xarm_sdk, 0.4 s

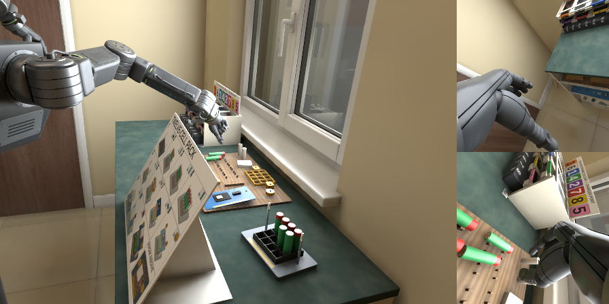R 601 -428 92, 14 -40 -91, 97 25 3, 15, tips 13 20 104, 13 59 105, 6 37 62, -8 34 56, -18 33 50. L 447 229 348, 0 0 -100, -100 0 0, 81, tips 13 10 103, 18 -89 104, 3 -90 105, -11 -90 102, -24 -88 86. Base. Camera -478 -746 500, 90 24 -38, 28 -96 6
right.set_servo_cartesian([601.0, -427.5, 91.6, 177.9, 25.0, 103.6])
right.set_gripper_position(159)
right.move_thumb(12.5, 20.2, 104.0)
right.move_index(12.6, 58.8, 105.5)
right.move_middle(5.5, 37.0, 62.2)
right.move_ring(-8.4, 33.9, 55.5)
right.move_little(-18.2, 33.0, 49.6)
left.set_servo_cartesian([446.5, 229.1, 347.6, 179.9, 0.0, -89.9])
left.set_gripper_position(850)
left.move_thumb(12.6, 10.4, 103.3)
left.move_index(17.8, -89.1, 104.2)
left.move_middle(3.4, -89.6, 105.2)
left.move_ring(-10.6, -90.1, 102.1)
left.move_little(-23.7, -87.9, 85.7)
base.move(0.0, 0.0, 0.0)

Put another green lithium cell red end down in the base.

right.set_servo_cartesian([597.3, -423.2, 88.4, 176.9, 21.6, 82.1])
right.set_gripper_position(157)
right.move_thumb(12.9, 20.5, 104.0)
right.move_index(12.3, 59.4, 105.2)
right.move_middle(5.5, 37.0, 62.3)
right.move_ring(-8.4, 33.9, 55.6)
right.move_little(-18.2, 33.0, 49.5)
left.set_servo_cartesian([446.4, 229.2, 347.6, 179.8, 0.1, -90.0])
base.move(0.1, 0.0, 0.0)
